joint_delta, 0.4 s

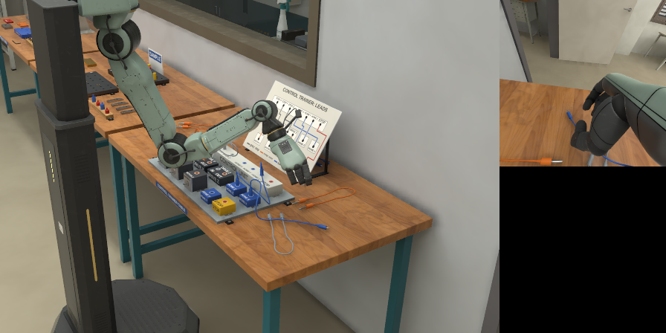R joints 38 18 106 -24 -91 69, 515 -427 152, 39 -6 -92, -28 -96 -5, 13, tips 23 34 128, 23 79 130, 8 53 89, -13 48 79. Torso joints 615. Base. Camera -587 -1844 1078, 48 76 -44, 85 -53 1

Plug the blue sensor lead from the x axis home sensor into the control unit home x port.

R471509435408508692501t500500500i500500500m500499499r500500500 B500500500
